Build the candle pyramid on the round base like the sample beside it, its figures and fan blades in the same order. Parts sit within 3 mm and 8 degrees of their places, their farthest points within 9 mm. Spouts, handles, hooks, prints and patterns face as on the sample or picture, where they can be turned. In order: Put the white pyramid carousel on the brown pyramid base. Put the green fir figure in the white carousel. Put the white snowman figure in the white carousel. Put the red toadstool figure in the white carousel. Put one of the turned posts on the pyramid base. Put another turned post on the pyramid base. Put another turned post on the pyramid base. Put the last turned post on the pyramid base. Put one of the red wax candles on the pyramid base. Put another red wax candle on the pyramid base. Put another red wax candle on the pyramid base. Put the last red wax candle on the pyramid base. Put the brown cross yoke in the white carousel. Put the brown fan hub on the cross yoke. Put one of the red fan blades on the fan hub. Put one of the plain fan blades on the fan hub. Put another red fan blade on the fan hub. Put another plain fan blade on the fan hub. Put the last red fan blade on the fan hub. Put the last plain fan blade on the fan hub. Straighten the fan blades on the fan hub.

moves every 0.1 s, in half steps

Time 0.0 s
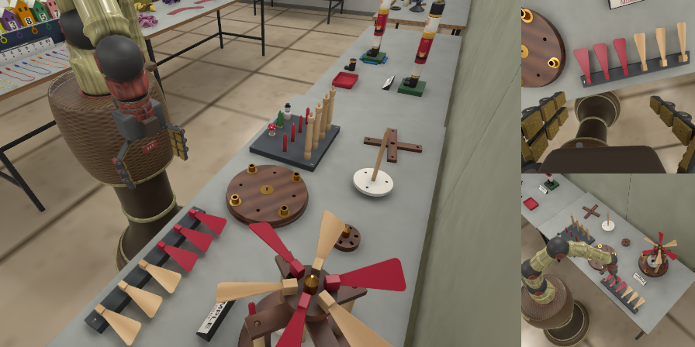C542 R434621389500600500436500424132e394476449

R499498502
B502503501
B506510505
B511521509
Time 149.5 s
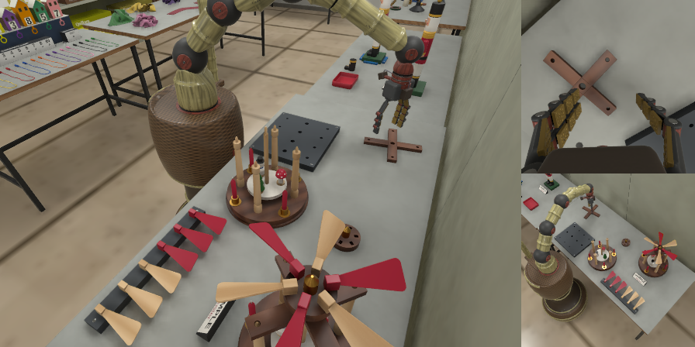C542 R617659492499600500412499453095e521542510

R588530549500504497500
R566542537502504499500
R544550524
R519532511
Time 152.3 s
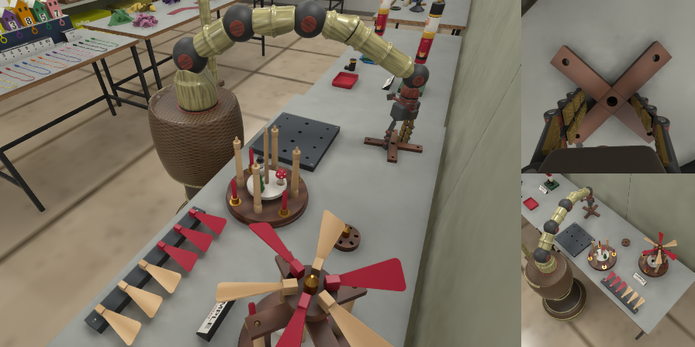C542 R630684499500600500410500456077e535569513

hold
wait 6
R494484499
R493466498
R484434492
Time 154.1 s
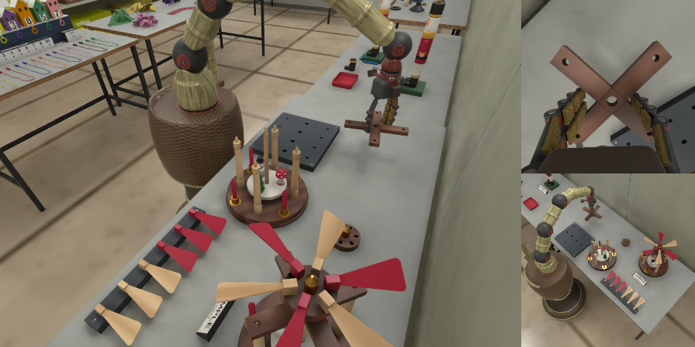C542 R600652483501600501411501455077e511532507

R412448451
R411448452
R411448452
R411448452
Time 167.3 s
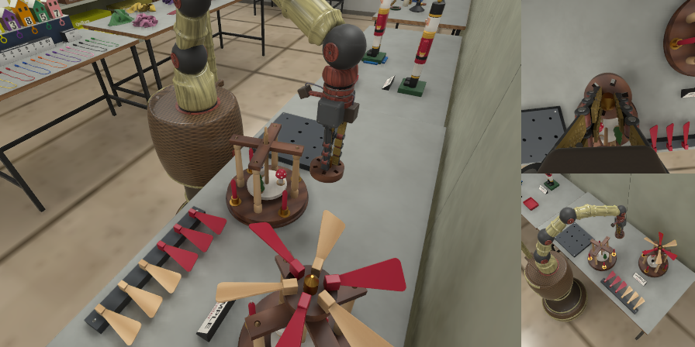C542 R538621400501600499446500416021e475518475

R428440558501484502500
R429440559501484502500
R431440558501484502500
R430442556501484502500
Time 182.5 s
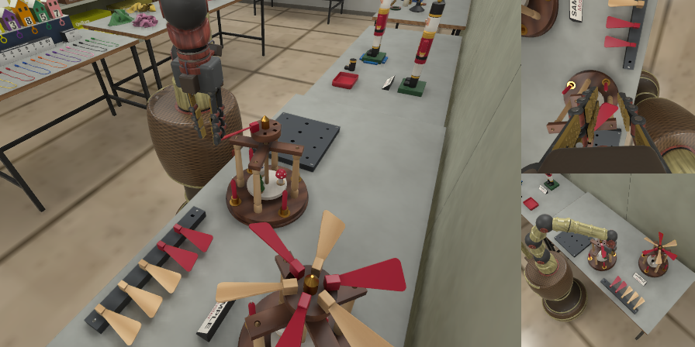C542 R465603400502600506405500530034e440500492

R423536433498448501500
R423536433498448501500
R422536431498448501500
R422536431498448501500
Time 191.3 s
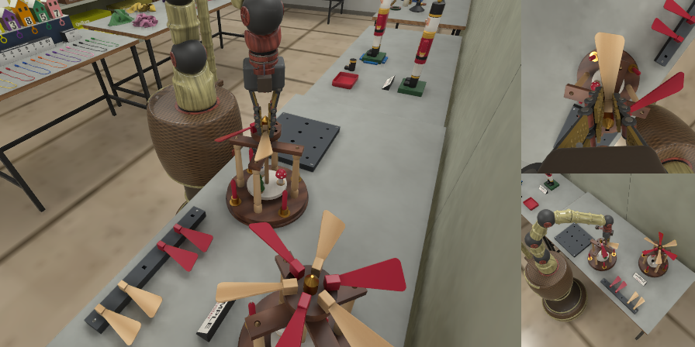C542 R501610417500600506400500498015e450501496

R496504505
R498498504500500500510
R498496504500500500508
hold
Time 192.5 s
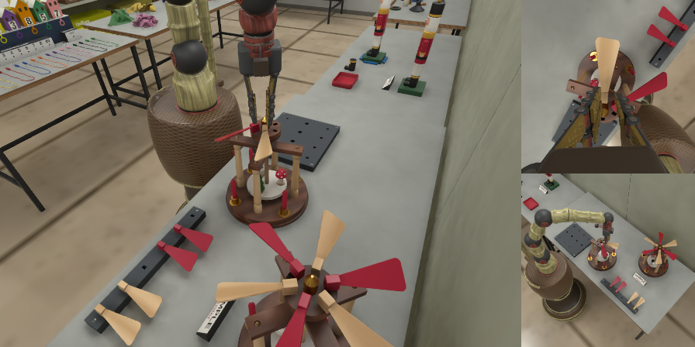C542 R497598416500600506400501490025e448499499

R426452469501466502500
R408484459501464502500
R400508455501466502500
R400518455498468501500
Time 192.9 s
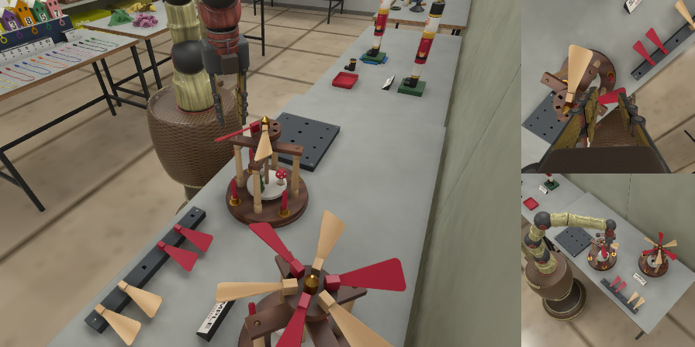C542 R480595408499600506405501468034e443498498

R402522457498470501500
R401520460500470503500
R403522459500468503500
R403526459498468501500
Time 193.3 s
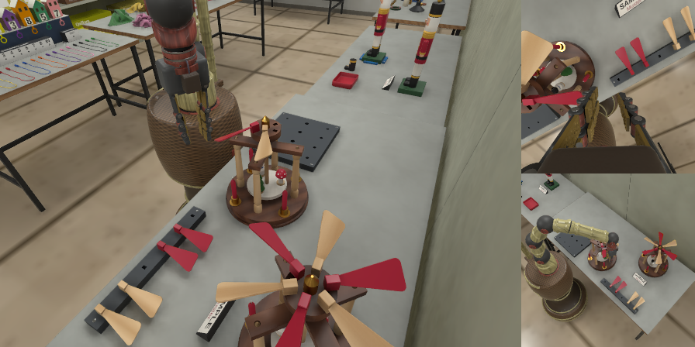C542 R457601397498600506417501445034e439500492

R407538461498468501500
R414552463500468503500
R430572471498468504500
R447588477497470502500
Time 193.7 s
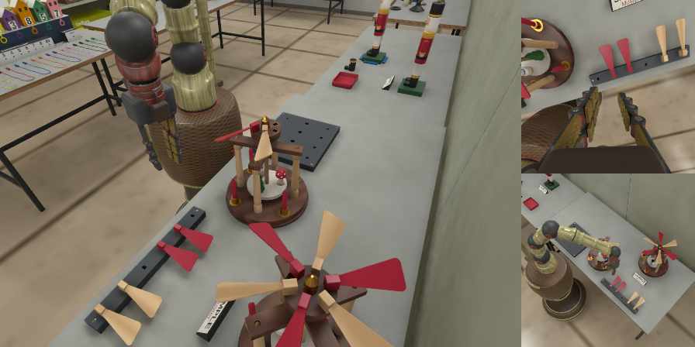C542 R440614389496600505432501427034e435504484

R469598489498474501500
R485604497498476501500
R496608501498478501500
R498610504498482501500
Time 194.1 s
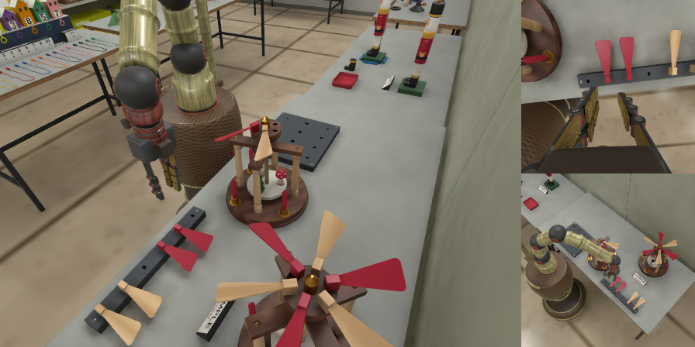C542 R437637388495600505446501416034e434510474

R500608503498482501500
R501606502498482501500
R502596503497484500500
R501580504497486500500
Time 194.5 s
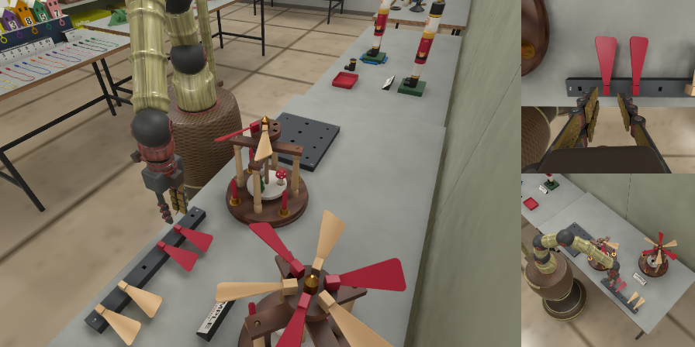C542 R437659388494600504456501410034e435519464

R499544506
hold
hold
R500496503500498500500
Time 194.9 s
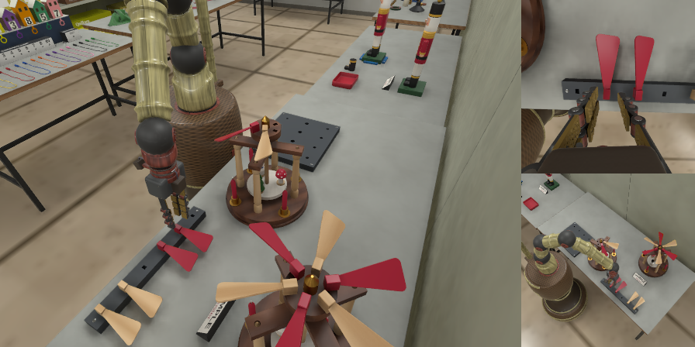C542 R437663388494600503458500409034e436521462

hold
R501510502
R504528505
R505542506
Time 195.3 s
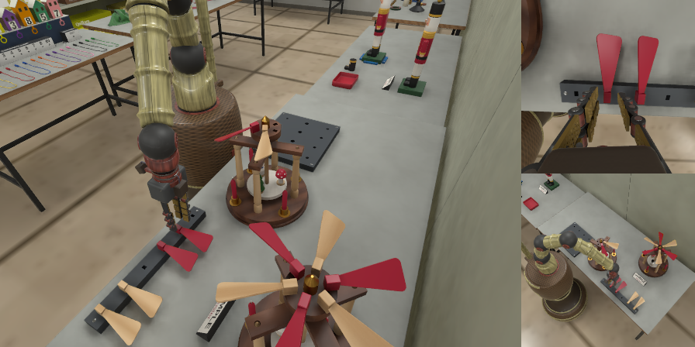C542 R437667388494600503459500409034e436523460

R504544505
R501534504
R500514503
hold
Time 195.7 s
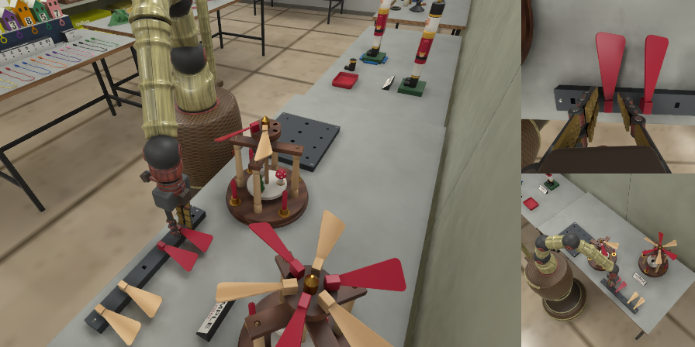C542 R438674388494600503459500409034e436527457

hold
R500496503500500500466
hold
hold
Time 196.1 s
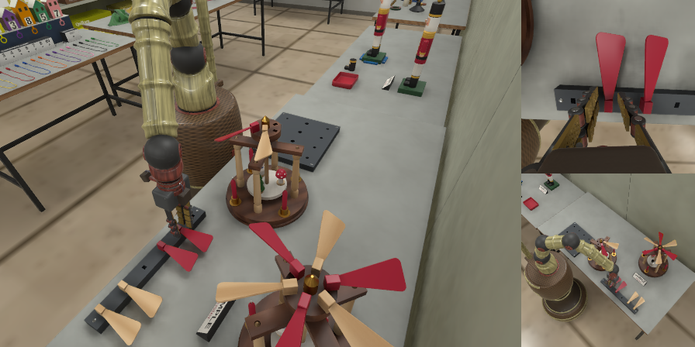C542 R438674388494600503459500409034e436527457

hold
hold
hold
hold
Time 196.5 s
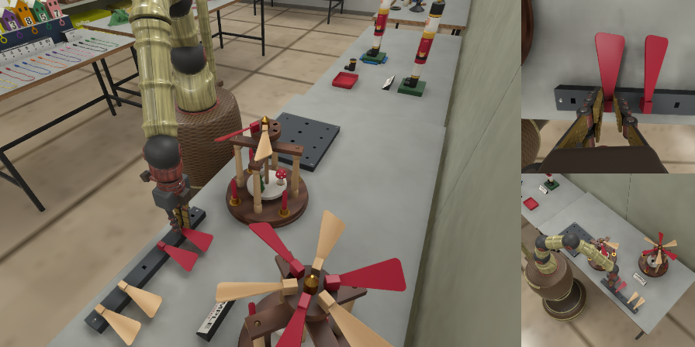C542 R438673388494600503459500409017e436527457

hold
hold
hold
hold
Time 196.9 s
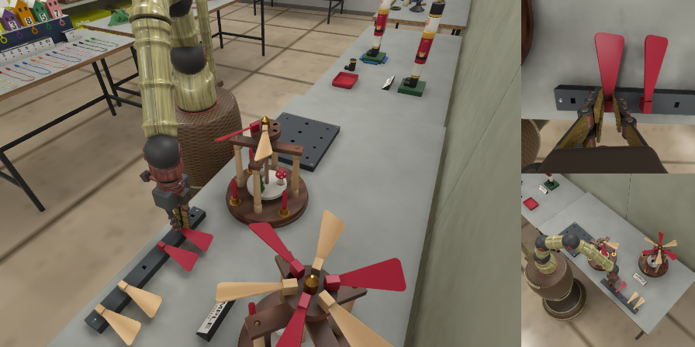C542 R438673388494600503459500409015e436527457

hold
hold
hold
R500484503
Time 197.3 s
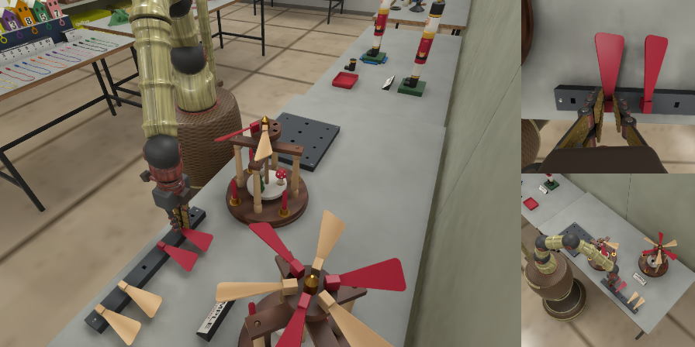C542 R438673388494600503459500409015e436527457

R501470502
R501460502
R501456502
R501434502
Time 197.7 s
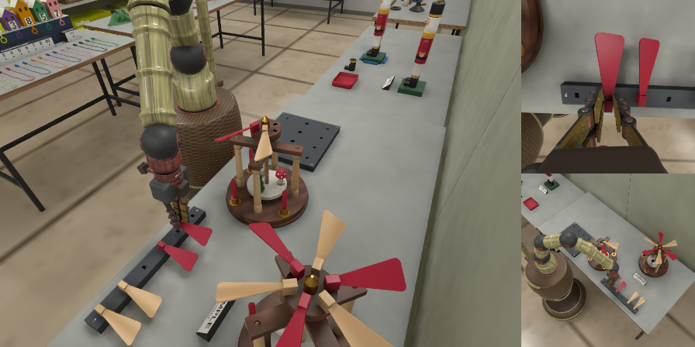C542 R438665388494600503459500409015e436523460

R500408503
R498390501499502498500
R498388504
R498388501
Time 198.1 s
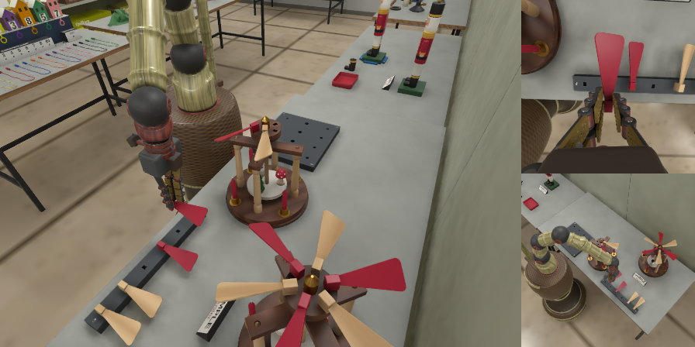C542 R438642388495600502458500409015e435513471

R501388502502502499500
R506388501
R514390502
R532396506
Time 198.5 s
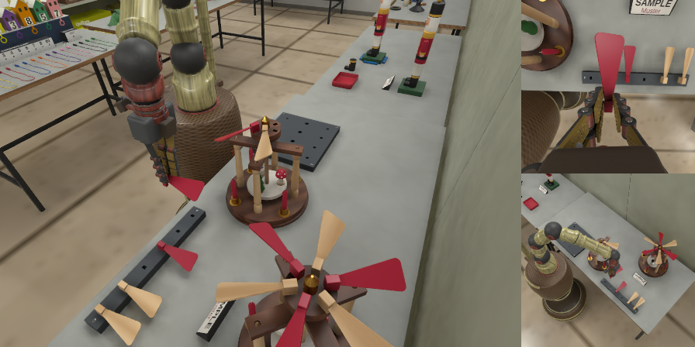C542 R440619388495600502458500409015e435506480

R552404505500502500500
R572420505
R586434504500502497500
R596450507500502497500
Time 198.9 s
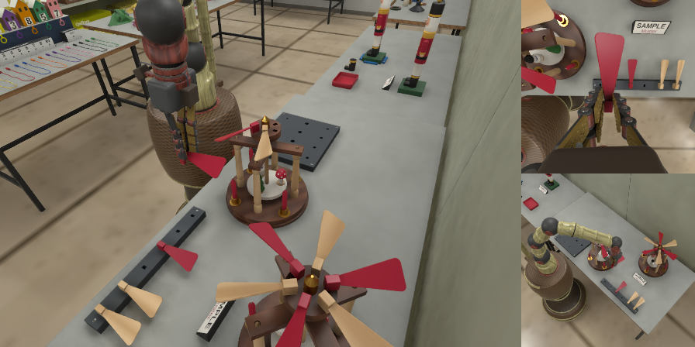C542 R457603389495600502456500410015e439502486

R600460512
R600464519499502498500
R599464530
R594464541500502497500
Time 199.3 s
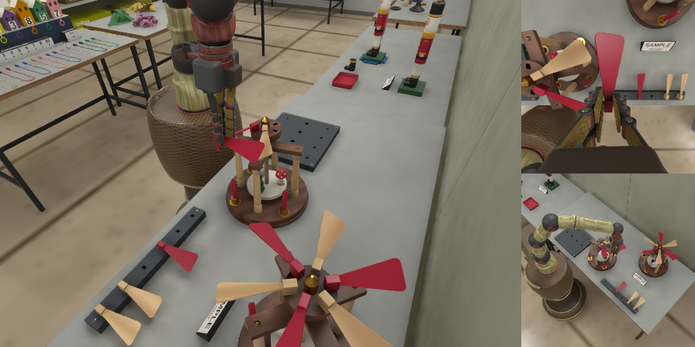C542 R479596394495600502455500411015e446502488

R590464552500504497500
R583464562
R578466572499502496500
R572472578
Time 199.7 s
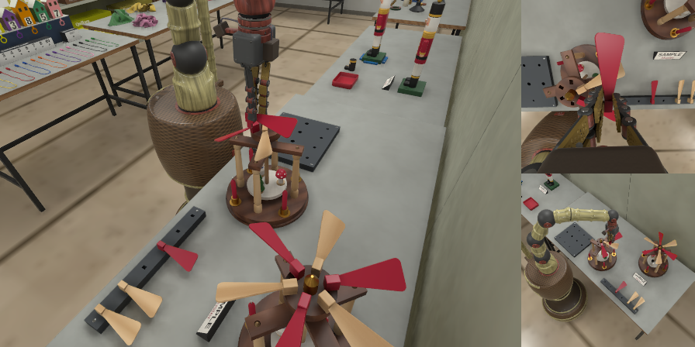C542 R497589407497600501453499411015e449499495

R568484582500502497500
R563514575
R554544564500502497500
R534566542
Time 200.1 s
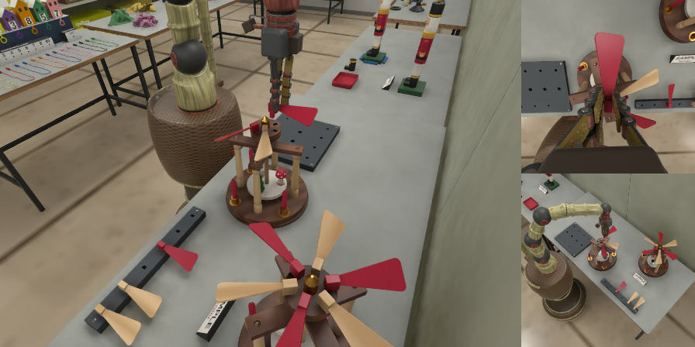C542 R510594422497600501452499412015e450498502

R514568522
R502544509
R498514501
hold
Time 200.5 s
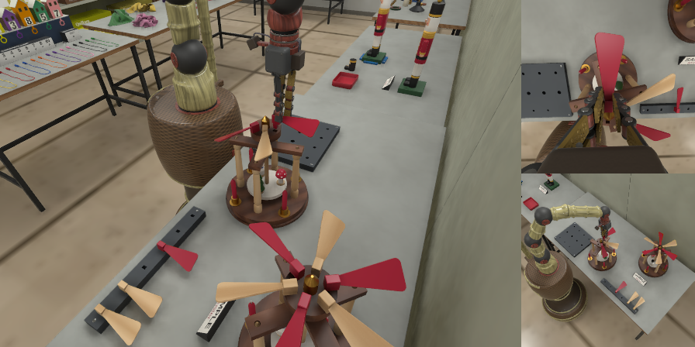C542 R511603423498600501452500412015e452499502

hold
R497502502498500501500
R497508502
R498512501498498501500
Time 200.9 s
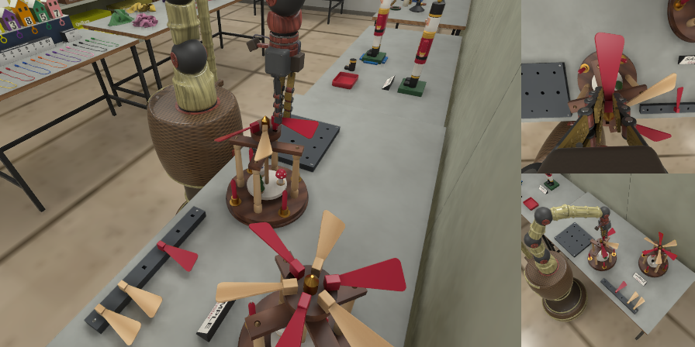C542 R511604423498600500452499412015e452499501

R498510501
R498512501501500502500
R498514501502502503500
R500518503502500503500
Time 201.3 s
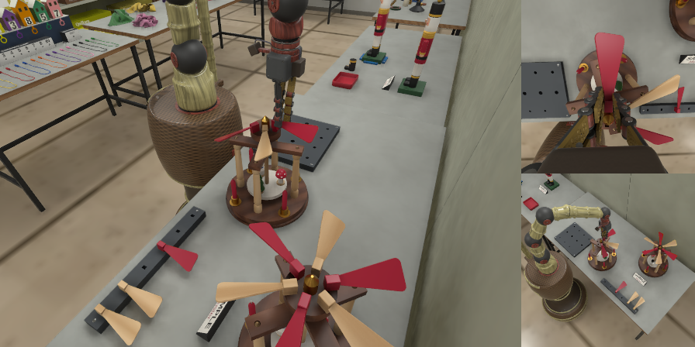C542 R511607423496600501452499412015e453500500

R500520503502500503500
R498522504
R495520504
R495514504
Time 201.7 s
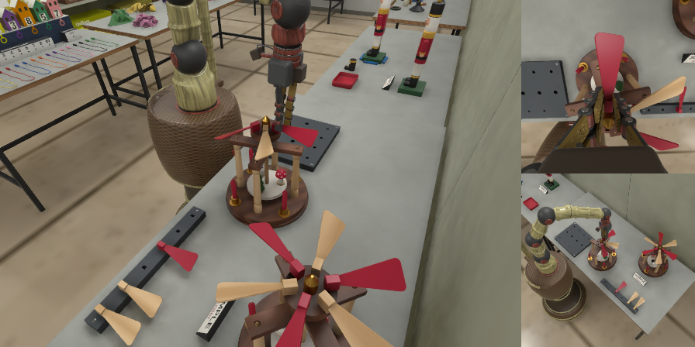C542 R511610423495600502452499412015e455501498

hold
hold
R497504502
R497498502500500500510
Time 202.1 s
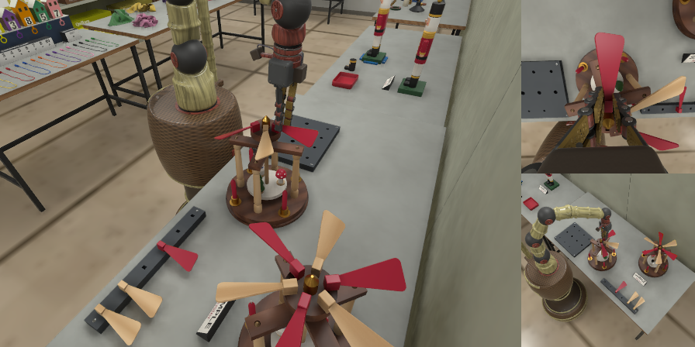C542 R511610423494600502452499412015e455501498

R497496502500500500508
hold
hold
hold
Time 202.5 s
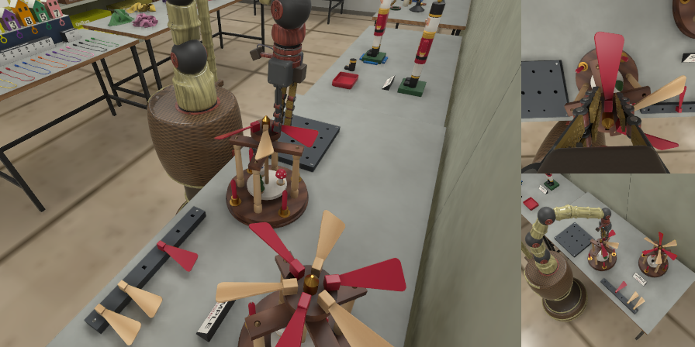C542 R511609423494600502452499412025e455501498

hold
R498492501
R498470501
R496444501499500498511
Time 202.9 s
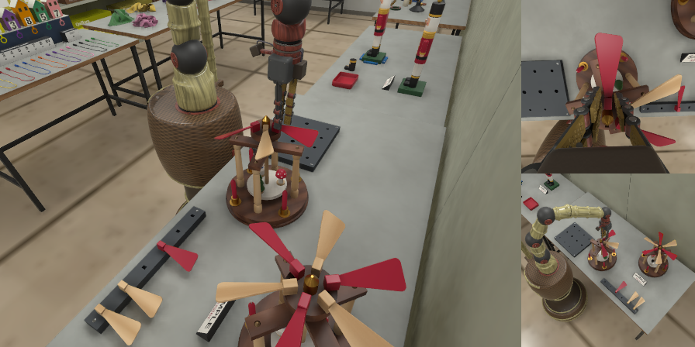C542 R511606423494600502452499412023e454500499

R489418496
R480408487
R457430467501498502500
R434462450
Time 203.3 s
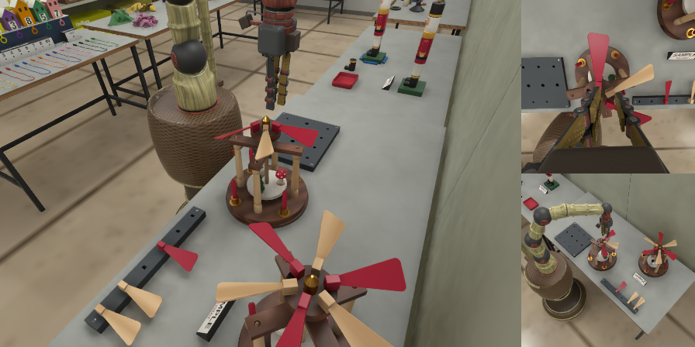C542 R504590418495600502453499412026e450498501

R423498438
R419520436500498500500
R420534438
R422536441
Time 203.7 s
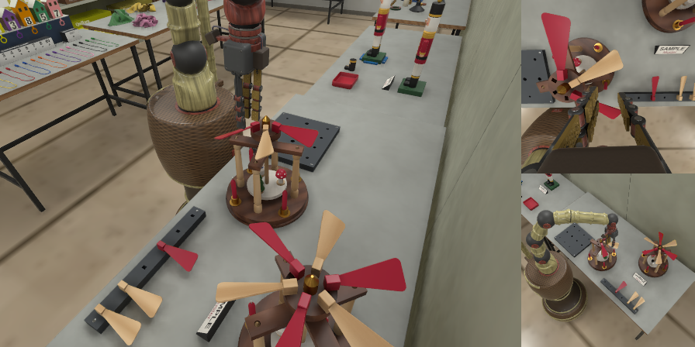C542 R488595404495600503454500411034e448499495

R423540443
R422540441498498501500
R422538441
R422538441498498501500
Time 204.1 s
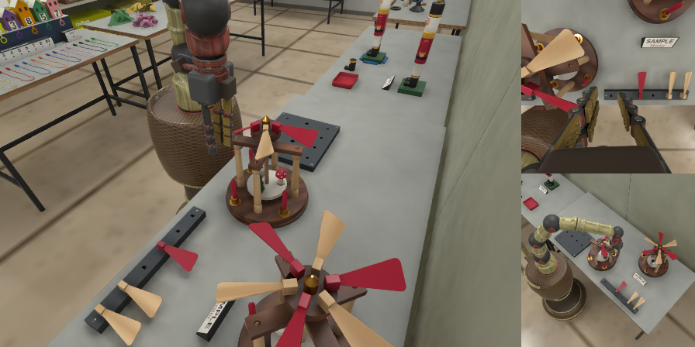C542 R471604390495600503455501411034e445503486

R422538444
R423538443
R422538441498498501500
R422538441
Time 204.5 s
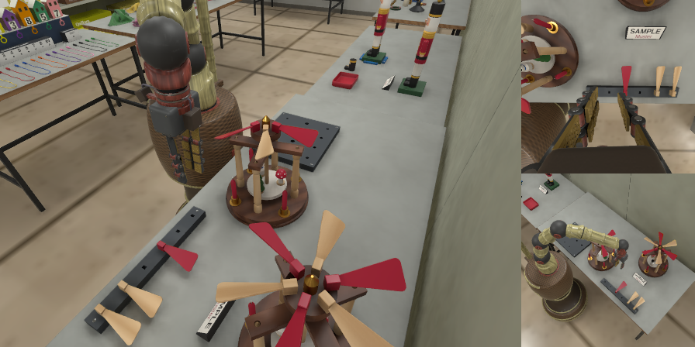C542 R454613377495600503456501410034e441508474

R422538441
R423538443
R423538443498498501500
R422536441
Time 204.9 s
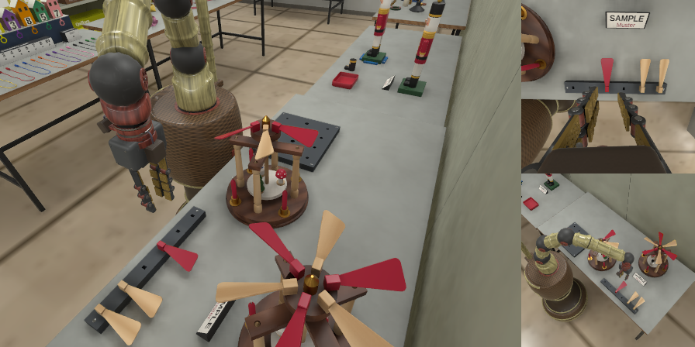C542 R440620366495600504456501410034e436516462

R422538441
R425540442497498502500
R427546445
R433552448498498501500
